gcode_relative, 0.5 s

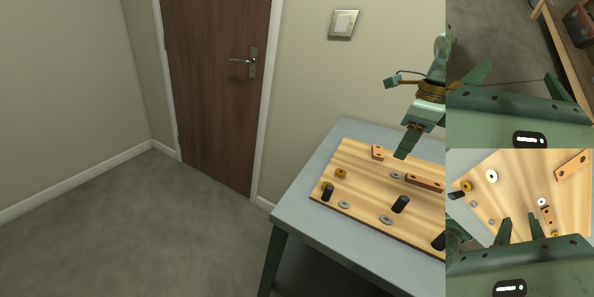R 489 -514 972, 0 0 -100, 41 -91 0, 34. L -113 357 383, -86 -8 -51, -27 91 31, 110. Base. Head -14 34. Camera 224 -22 1234, 80 -20 -56, -25 -97 0

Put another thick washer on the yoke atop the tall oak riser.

T1 G91 G1 X10.3 Y-25.7 Z-3.1 A0.0 B0.0 C-0.3 S34.4
